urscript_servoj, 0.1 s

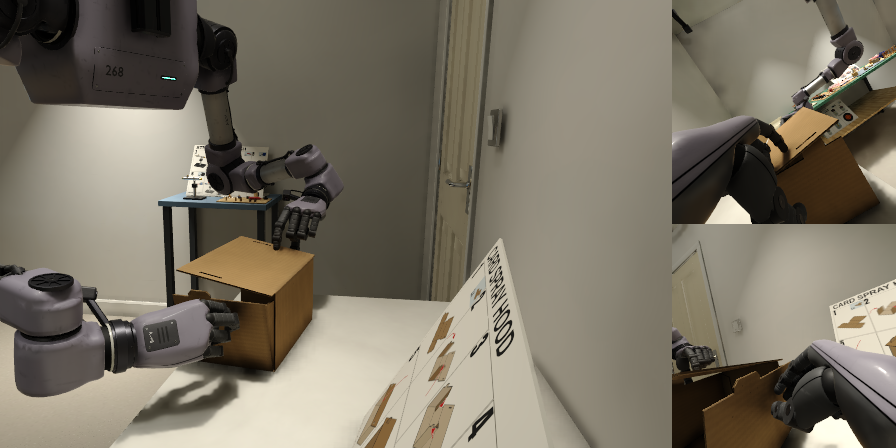R joints -12 21 96 110 -61 -43, 367 -137 92, -7 91 -42, 85 28 45, 9, tips 15 35 124, 21 58 126, 5 59 125, -11 40 66, -27 38 59. L joints -19 24 127 82 -74 -58, 306 141 135, 2 -48 -88, -25 85 -47, 45, tips 15 -6 122, 24 -88 123, 5 -44 74, -11 -40 66, -27 -37 59. Torso joints 696. Base. Camera 825 -655 385, -45 87 -20, 89 46 3
servoj([-0.2065, 0.3681, 1.6742, 1.9252, -1.0612, -0.7544]) # right
rq_move(232) # right
set_thumb([0.015, 0.035, 0.124]) # right
set_index([0.021, 0.058, 0.126]) # right
set_middle([0.005, 0.059, 0.125]) # right
set_ring([-0.011, 0.040, 0.066]) # right
set_little([-0.027, 0.038, 0.059]) # right
servoj([-0.3235, 0.4260, 2.2122, 1.4375, -1.2967, -1.0171]) # left
rq_move(136) # left
set_thumb([0.015, -0.006, 0.122]) # left
set_index([0.024, -0.088, 0.123]) # left
set_middle([0.005, -0.044, 0.074]) # left
set_ring([-0.011, -0.040, 0.066]) # left
set_little([-0.027, -0.037, 0.059]) # left
set_torso([0.696])
set_base([0.000, 0.000, 0.0000])

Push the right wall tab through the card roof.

servoj([-0.2208, 0.3404, 1.7097, 1.8866, -1.0531, -0.7324]) # right
rq_move(231) # right
set_thumb([0.015, 0.034, 0.125]) # right
set_index([0.022, 0.058, 0.126]) # right
set_ring([-0.011, 0.040, 0.067]) # right
servoj([-0.3230, 0.4205, 2.2129, 1.4300, -1.3014, -1.0162]) # left
rq_move(139) # left
set_index([0.024, -0.085, 0.123]) # left
set_base([0.000, 0.000, 0.0001])
